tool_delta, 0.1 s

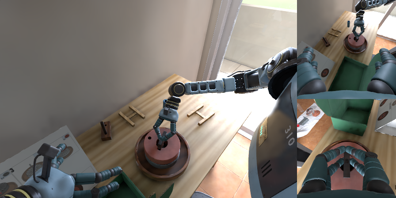R 42 587 386, -32 64 -69, -91 0 42, 0, tips 19 -8 128, 19 5 127, -19 14 130, -19 -13 130. L -156 363 168, 30 61 73, 93 0 -37, 112, tips 19 81 122, 19 -81 122, -19 -81 122, -19 81 122. Base. Camera 737, -2 68 73, 100 3 0

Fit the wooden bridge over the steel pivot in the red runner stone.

R488501509500500500504t500495502i500507503m500498500r500502499 L500500500t500500500i500501500m500501500r500500500 B500500500
